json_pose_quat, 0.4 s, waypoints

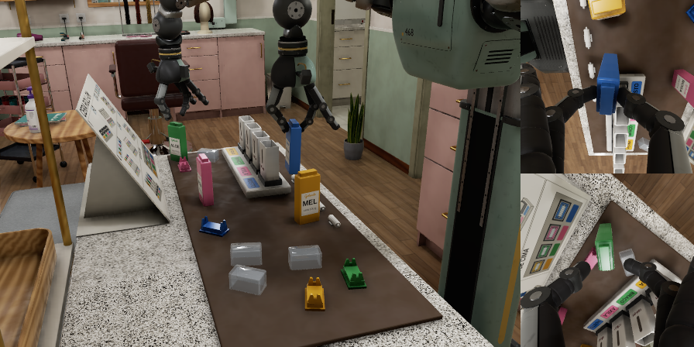R 660 -361 910, 1 0 -100, -77 -63 0, 38, tips 0 -29 144, 23 100 132, 0 27 147, -23 103 129. L 444 20 953, -1 0 -100, 99 -12 -1, 17, tips 0 18 144, 23 -85 143, 0 -16 146, -23 -86 141. Base. Camera 764 953 1231, -24 -90 -37, -96 26 -3
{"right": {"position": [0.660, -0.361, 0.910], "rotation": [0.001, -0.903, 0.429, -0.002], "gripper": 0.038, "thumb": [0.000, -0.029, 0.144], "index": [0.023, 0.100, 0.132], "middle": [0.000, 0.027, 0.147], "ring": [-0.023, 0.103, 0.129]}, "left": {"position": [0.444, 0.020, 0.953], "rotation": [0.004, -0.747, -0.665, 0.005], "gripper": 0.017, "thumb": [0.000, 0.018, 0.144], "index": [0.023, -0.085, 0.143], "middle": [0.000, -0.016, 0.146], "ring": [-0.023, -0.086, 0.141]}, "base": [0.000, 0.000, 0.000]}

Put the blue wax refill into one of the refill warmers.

{"right": {"index": [0.023, 0.104, 0.128], "middle": [0.000, 0.028, 0.146]}, "left": {"position": [0.462, -0.041, 0.999], "rotation": [0.008, -0.727, -0.687, 0.008], "gripper": 0.002, "thumb": [0.000, -0.008, 0.130], "index": [0.023, -0.089, 0.140], "middle": [0.000, 0.026, 0.119], "ring": [-0.023, -0.078, 0.145]}}
